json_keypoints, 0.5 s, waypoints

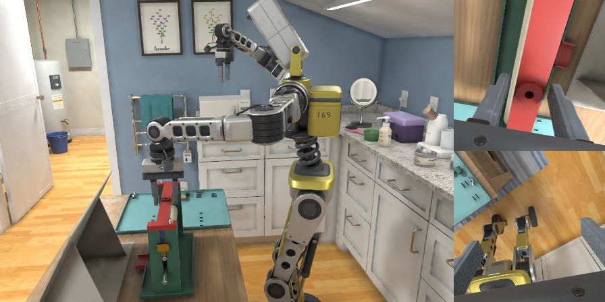R 380 -238 482, 0 0 -100, 0 -100 0, 110. L 359 507 209, 0 0 -100, 94 34 0, 44. Base. Camera -62 1388 635, 25 -93 -28, -97 -25 -2
{"right": {"points": [380.2, -238.0, 601.6, 380.3, -172.9, 481.6, 380.3, -302.9, 481.6]}, "left": {"points": [359.2, 507.5, 328.8, 389.4, 518.3, 208.9, 329.4, 496.6, 208.8]}, "base": [0.0, 0.0, 0.000]}

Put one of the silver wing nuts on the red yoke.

{"right": {"points": [380.4, -237.9, 601.5, 380.4, -172.8, 481.6, 380.4, -302.8, 481.5]}, "left": {"points": [359.6, 505.3, 346.4, 387.4, 515.5, 226.4, 332.0, 494.9, 226.4]}, "base": [-0.1, 0.0, 0.000]}
